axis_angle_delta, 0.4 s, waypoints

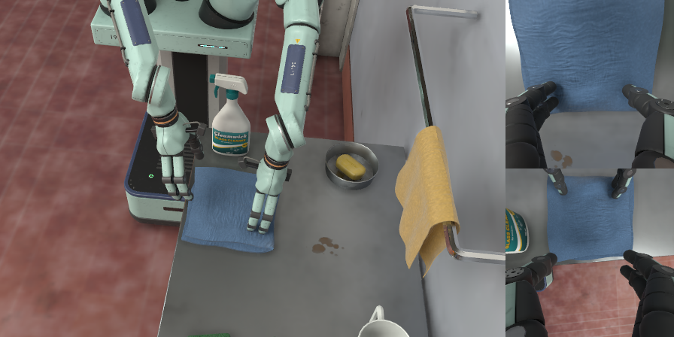R 721 149 992, 6 28 -96, 99 -14 2, 116, tips 0 -69 177, 15 69 178, -15 69 178. L 738 331 909, 1 -14 -99, -100 4 -2, 116, tips 0 69 177, 15 -68 178, -15 -70 178. Camera 1562 323 2033, -64 -2 -77, -8 100 5

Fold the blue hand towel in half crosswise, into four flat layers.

right position: 0.0 0.0 0.0; gripper: 11.6; thumb: 0.0 0.0 0.0; index: 0.0 0.0 0.0; middle: 0.0 0.0 0.0
left position: -0.4 0.0 -0.2; rotation: -0.52 0.85 -0.10 0.2; thumb: 0.0 0.1 -0.1; index: 0.0 0.0 0.0; middle: 0.0 0.3 0.0
